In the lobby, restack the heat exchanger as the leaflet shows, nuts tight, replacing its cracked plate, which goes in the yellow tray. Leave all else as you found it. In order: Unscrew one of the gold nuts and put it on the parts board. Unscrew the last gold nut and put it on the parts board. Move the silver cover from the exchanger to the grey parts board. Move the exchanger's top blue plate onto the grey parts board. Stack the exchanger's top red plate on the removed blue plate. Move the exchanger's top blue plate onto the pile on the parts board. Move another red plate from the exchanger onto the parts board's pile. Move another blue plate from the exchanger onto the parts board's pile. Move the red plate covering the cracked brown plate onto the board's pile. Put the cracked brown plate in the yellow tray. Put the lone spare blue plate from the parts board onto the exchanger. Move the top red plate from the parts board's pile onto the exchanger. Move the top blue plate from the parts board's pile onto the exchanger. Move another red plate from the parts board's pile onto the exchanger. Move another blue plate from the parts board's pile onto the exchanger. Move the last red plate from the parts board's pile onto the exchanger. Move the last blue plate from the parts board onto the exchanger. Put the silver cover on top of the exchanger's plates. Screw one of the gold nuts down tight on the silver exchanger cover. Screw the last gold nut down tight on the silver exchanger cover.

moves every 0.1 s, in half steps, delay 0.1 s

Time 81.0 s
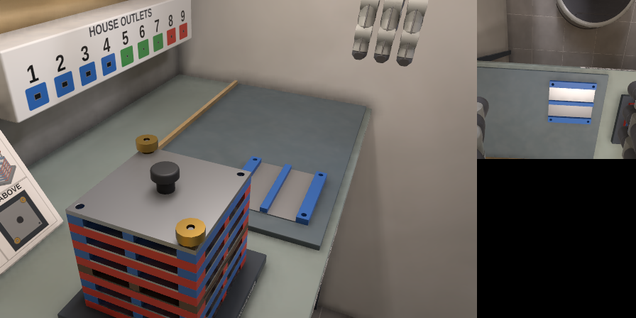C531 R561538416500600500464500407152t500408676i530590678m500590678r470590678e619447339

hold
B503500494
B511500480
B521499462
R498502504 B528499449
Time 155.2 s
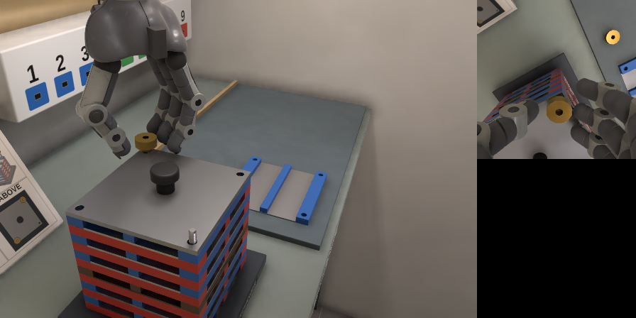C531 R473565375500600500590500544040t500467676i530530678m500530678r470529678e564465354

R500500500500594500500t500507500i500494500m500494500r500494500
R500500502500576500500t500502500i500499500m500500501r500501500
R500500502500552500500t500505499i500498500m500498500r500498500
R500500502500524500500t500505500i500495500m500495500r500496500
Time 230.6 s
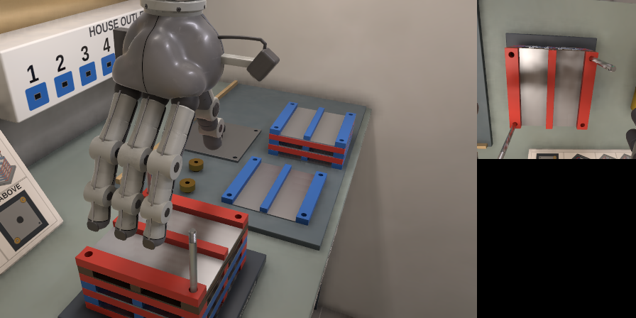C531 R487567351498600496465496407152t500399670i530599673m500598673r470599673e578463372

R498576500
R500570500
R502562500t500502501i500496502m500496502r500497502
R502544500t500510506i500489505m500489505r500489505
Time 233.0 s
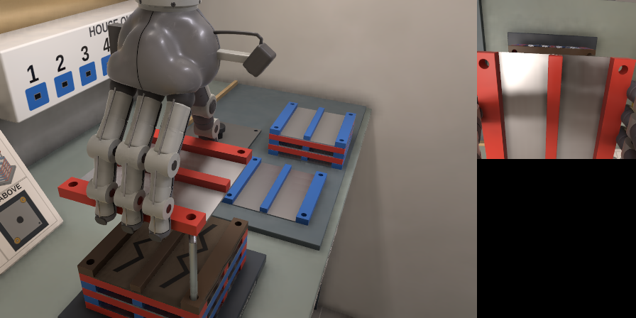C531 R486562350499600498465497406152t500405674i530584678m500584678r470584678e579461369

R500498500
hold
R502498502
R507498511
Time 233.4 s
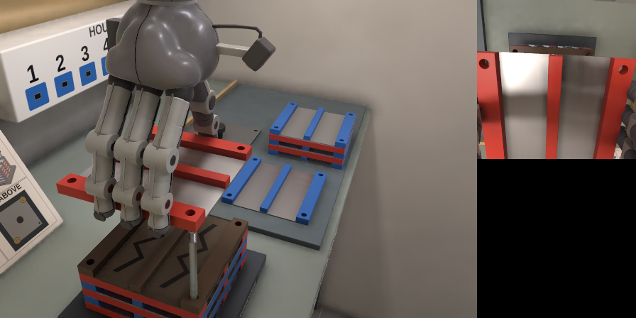C531 R486561350499600498465498407152t500405674i530584678m500584678r470584678e579461369

R514498523
R527496540
R537494557
R546492574
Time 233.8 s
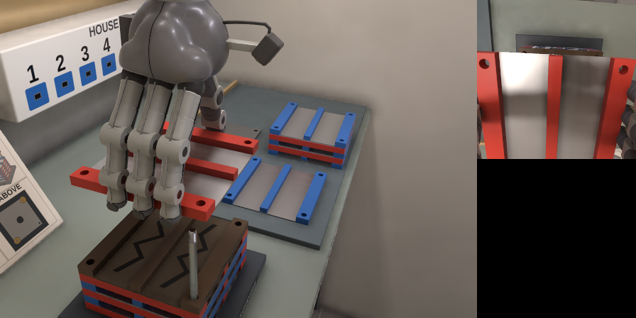C531 R490561357499600498465497407152t500405674i530584678m500584678r470584678e585459370

R553494585
R555494589
R555494589e547492512
R555494589
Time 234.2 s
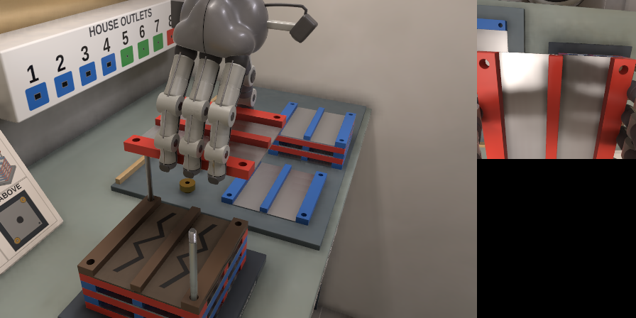C531 R502559376499600498465497406152t500405674i530584678m500584678r470584678e596456372

R555496589
R555498587
R555502587
R555510589
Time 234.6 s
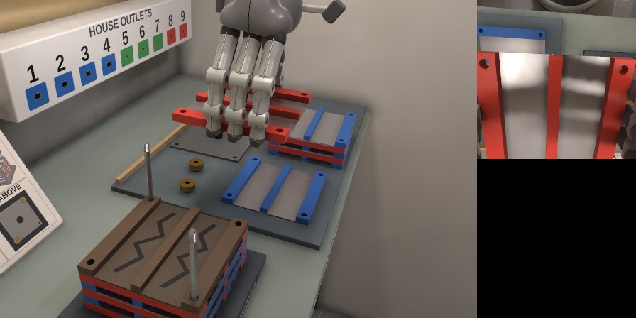C531 R512559394499600497465497406152t500405674i530584678m500584678r470584678e603455374

R555518587
R553528585
R551536583e523518538
R551540583
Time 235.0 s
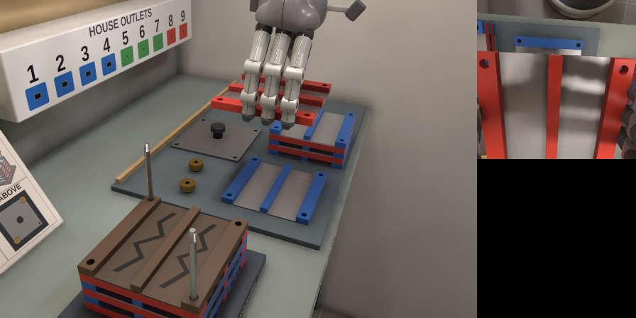C531 R524563413499600497465497406152t500405674i530584678m500584678r470584678e608456378

R549540583
R549540579
R549542579
R551542581
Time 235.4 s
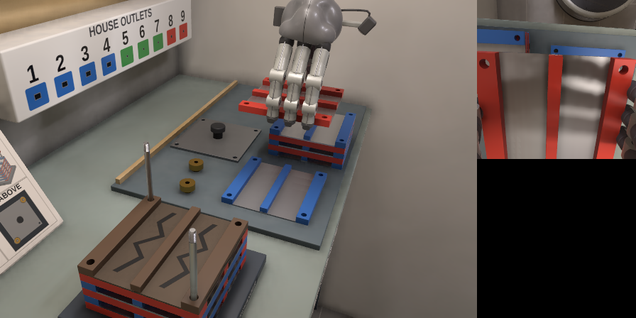C531 R536573434499600497465497406152t500405674i530584678m500584678r470584678e614463390

R549542581
R547542578
R546544572
R534546553e517534536
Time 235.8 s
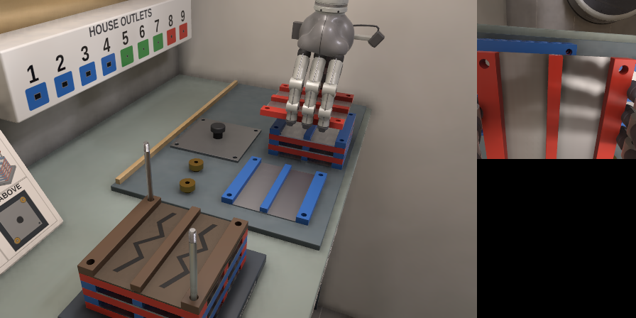C531 R546582450499600497465497407152t500405674i530584678m500584678r470584678e616469397

R519546532
R507536513
R502524502t500531510i500485504m500485504r500483504
Rt500510504i500495501m500495501r500494501
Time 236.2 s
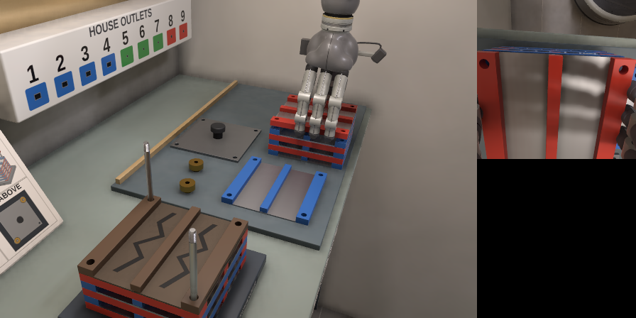C531 R551592458499600497465497407152t500405674i530584678m500584678r470584678e618475404

Rt500499500i500501500m500501500r500501500
Rt500498499i500502500m500502500r500502500
Rt500497499i500503501m500503501r500503501
Rt500497498i500503501m500503501r500503501
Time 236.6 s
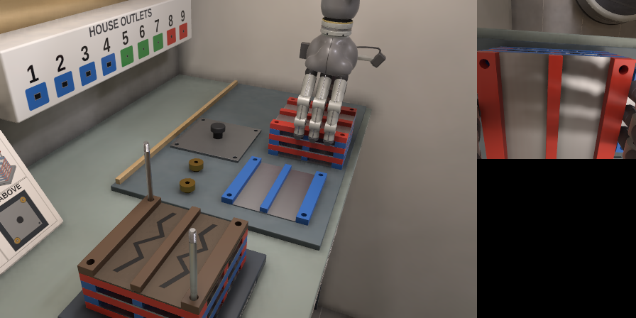C531 R551593458499600498465498407152t500401673i530587678m500587678r470587678e618476404

Rt500491493i500512495m500511495r500512495
Rt500495496m500510495
Rt500499499r500508496
hold
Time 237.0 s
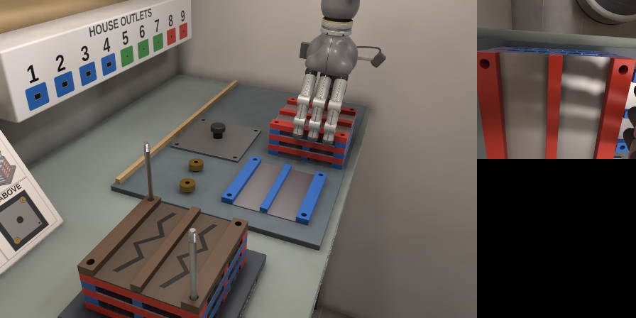C531 R551593458499600498464498407152t500396669i530597674m500596674r470597674e618476404

hold
hold
hold
hold
R500488500
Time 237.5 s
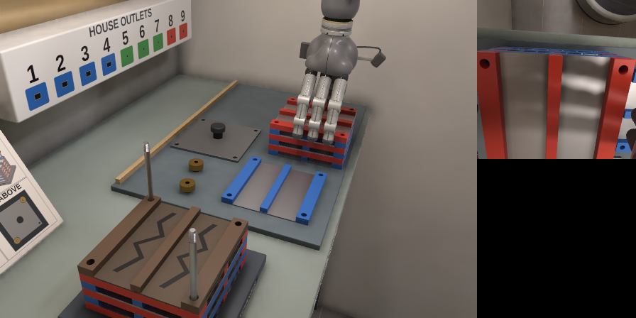C531 R551593458499600498464498407152t500398670i530599673m500598674r470599673e618476404

R498472498
R491452487500506502500
R480440472500512500500
R466444449500520500500
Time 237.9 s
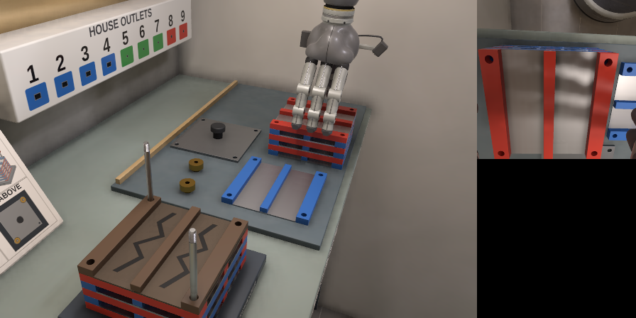C531 R550585456498600498461497408152t500398670i530599673m500598674r470599673e618473401

R452452430498528500500
R449458419498532500500
R447462417498534500500
R445462417500534500500
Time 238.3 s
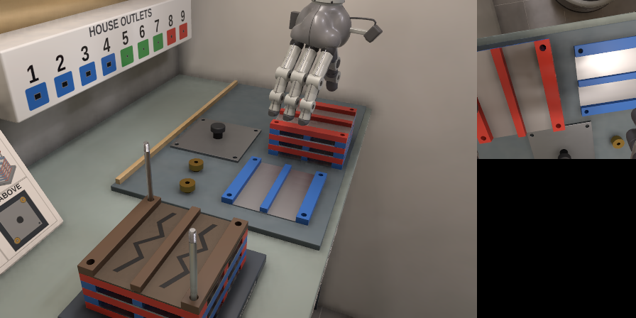C531 R538574438498600498439497421152t500398670i530599673m500598673r470599673e613462388

R443462417500534500500
R445464417498534500500e479478460
R445464417498534500500e481482464
R447464419498534500500
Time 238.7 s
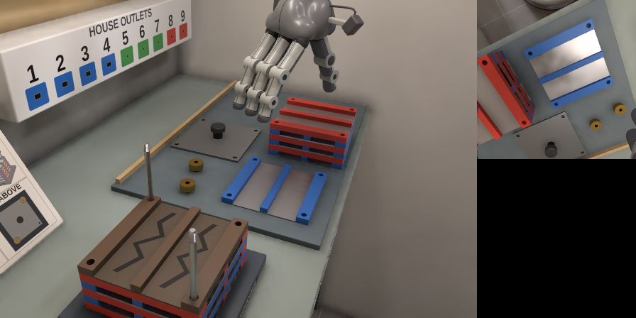C531 R526565419498600499420497440152t500398670i530599673m500598673r470599673e607456378

R443466415498534502500
R441472415498534502500
R443478415500534500500
R443486413500536500500
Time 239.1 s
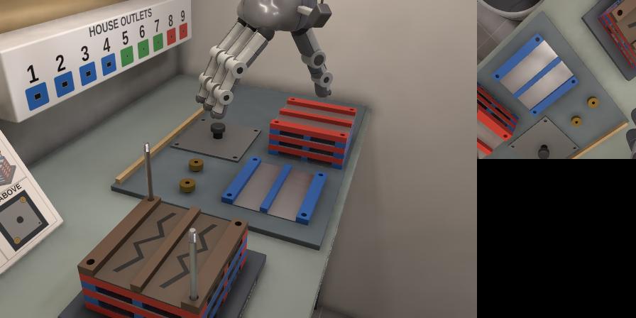C531 R513559400497600499407497463152t500398670i530599673m500598673r470599673e602453369

R442494411498536502500
R441500413498536502500
R441502413500536502500
R442504411500536502500
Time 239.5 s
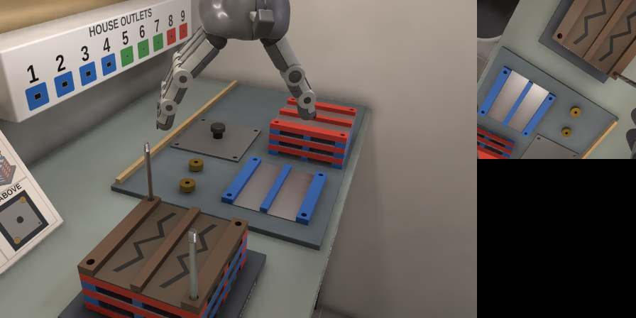C531 R502559383496600500401496488152t500398670i530599673m500598673r470599673e596453366

R442504411500536502500
R441504413500536502500e455514492
R443504415500534500500
R448502423500530502500
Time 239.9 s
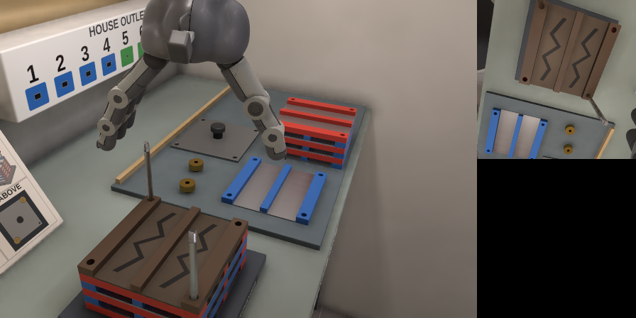C531 R489559363496600501401496516152t500398670i530599673m500598673r470599673e586455362

R458502434500526502500
R470502453500518502500
R480500472500512502500
R491500487
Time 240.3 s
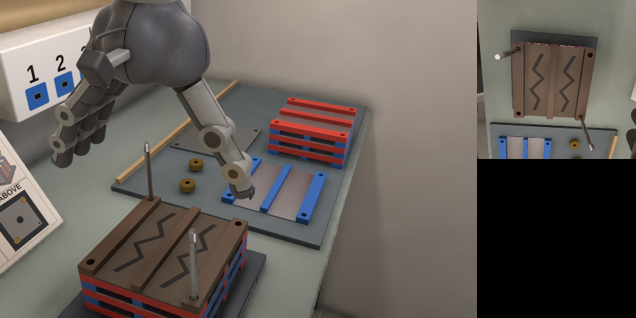C531 R481560350496600502406496534152t500398670i530599673m500598673r470599673e577458359

hold
hold
hold
R502510502
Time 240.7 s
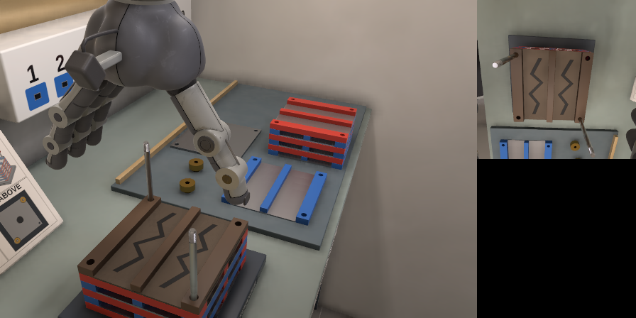C531 R480560349496600502406496535152t500398670i530599673m500598673r470599673e576459358

R502526504
R503546506
R503564508
R503576506
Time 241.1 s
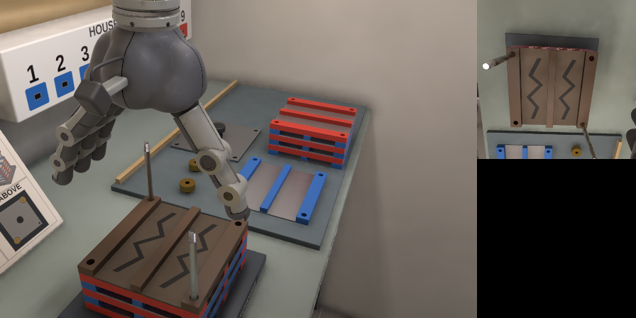C531 R481570350496600502406496535152t500398670i530599673m500598673r470599673e573461360

R502582502
R500578500
R500570498t500505503i500496502m500496502r500495503e474526518
R502552498t500513505i500489505m500488504r500487504
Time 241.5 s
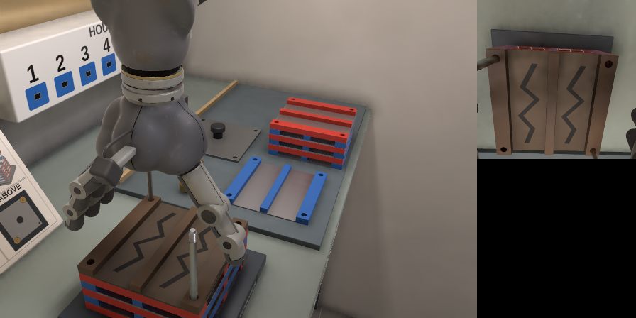C531 R481585350496600502406496535152t500398671i530599673m500598673r470599673e568465362

R502532502i500489505m500488504r500487504
R500514500i500491503r500490502
Rt500491495i500490501m500490501r500489501
Rt500489495i500493501m500497501r500497501
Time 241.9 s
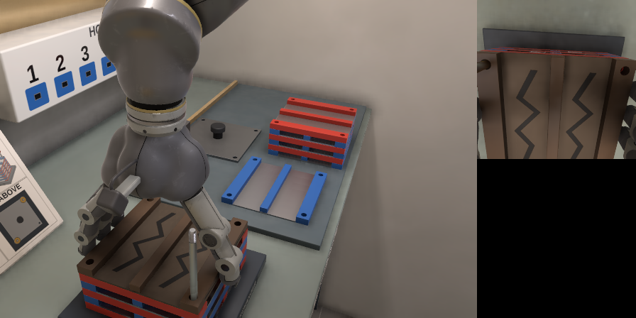C531 R481591350496600502406496535152t500405673i530587678m500586677r470586677e565468365

Rt500504503i500495503m500493503r500493503
Rt500522509i500489505m500487505r500487505
Rt500535512i500482506m500479505r500479505
R502498500i500481504
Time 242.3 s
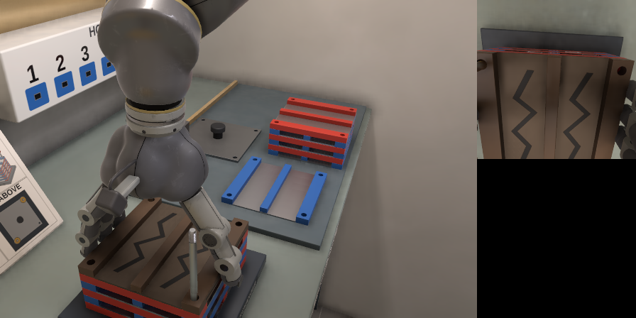C531 R481591350496600502406495535152t500403673i530583680m500583679r470582679e565468365

R500492500498500498500t500539512i500474502m500473502r500473502
R500480500498500496500
R500462498i500476502
R500448496t500540512i500478503m500476503r500476503
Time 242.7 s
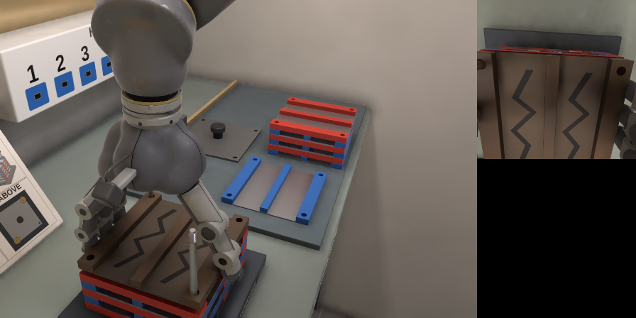C531 R480587350497600501406497535152t500401672i530580678m500580678r470580678e566467364

R502440498
R502438500
R502436498
R502436498
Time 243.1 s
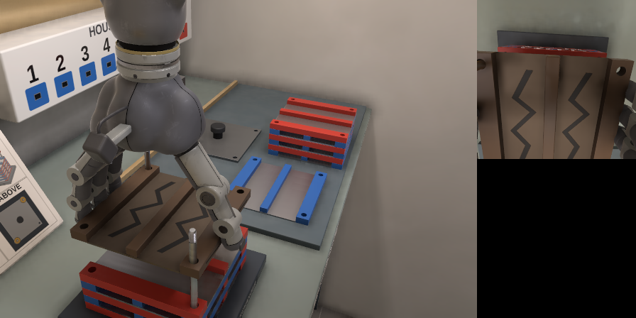C531 R480576350497600501406497535152t500401673i530581678m500580678r470580678e570464362

R502440498
R502444498
R502456498
R502472500
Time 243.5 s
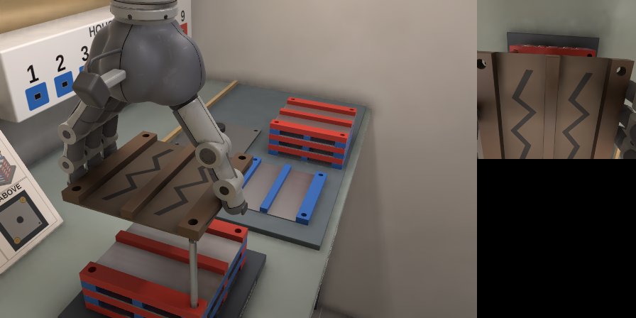C531 R481563350497600501406497535152t500401672i530581678m500580678r470580678e575459359

R500486502
hold
Rt500539511r500476503
hold
R500498502
R505498510
